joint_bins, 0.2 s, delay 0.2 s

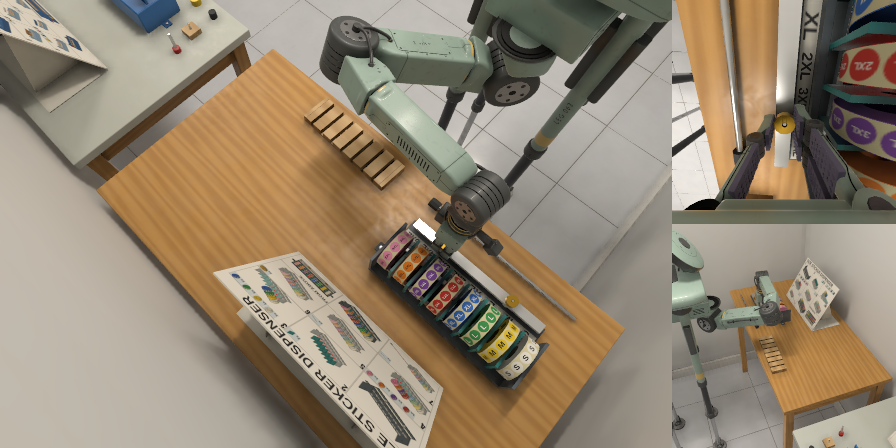R joints 44 108 -79 127 -69 87 -8, 561 144 50, 0 0 -100, 100 5 0, 23. Torso joints 584. Base. Camera 896 173 904, -22 -26 -94, -70 72 -3

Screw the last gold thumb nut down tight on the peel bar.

127 130 128 127 129 128 211 0 127 128 128 128
